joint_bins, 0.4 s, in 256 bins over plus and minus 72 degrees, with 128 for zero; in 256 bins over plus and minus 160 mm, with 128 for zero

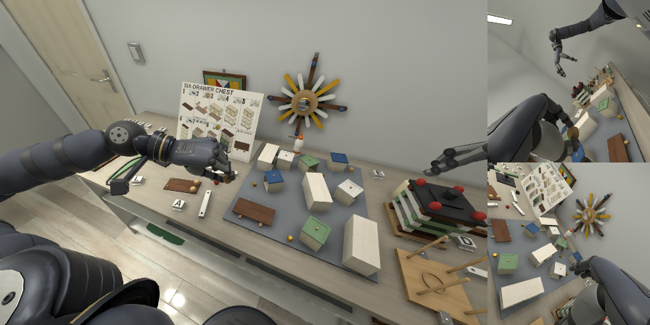R joints 131 74 -96 121 108 -77 16, 420 -249 281, 0 0 -100, 82 58 0, 96, tips 15 -12 123, 21 106 124, 4 106 125, -13 107 122, -28 104 102. L joints 98 95 -89 139 139 -35 -61, 363 176 206, 36 -46 -81, -11 84 -53, 9, tips 15 -29 125, 16 -61 125, 7 -45 63, -10 -43 56, -22 -42 51. Torso joints 617. Base. Head 22 42. Camera 127 33 496, 69 29 -66, 38 -92 0

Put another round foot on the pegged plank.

131 128 124 128 128 129 128 255 128 128 128 128 128 128 128 128 128 128 128 128 128 128 128 129 147 122 116 122 109 122 0 129 128 128 128 128 128 128 128 128 128 128 128 128 128 128 129 128 128 128 128 128
